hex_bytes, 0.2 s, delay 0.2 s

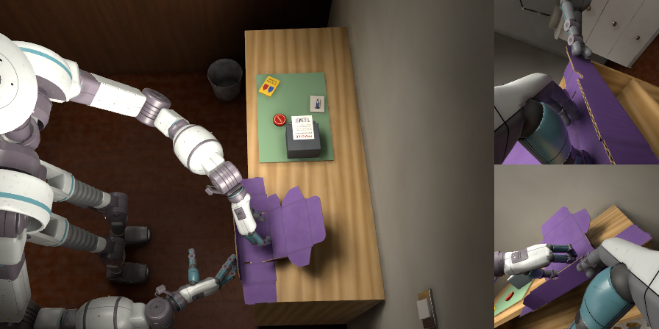R -166 1549 368, 17 30 94, 98 0 -18, 119, tips 22 -14 152, 31 129 154, 6 131 155. L 2 1568 470, 55 84 0, -10 6 99, 54, tips 20 -21 154, 30 -96 155, 6 -96 155. Base. Camera 2393, -3 91 42, 100 3 0

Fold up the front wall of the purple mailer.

8688618207FC8069550008008008008008008008008008008008008008008008007FC8008137F3800800800800800800800800800
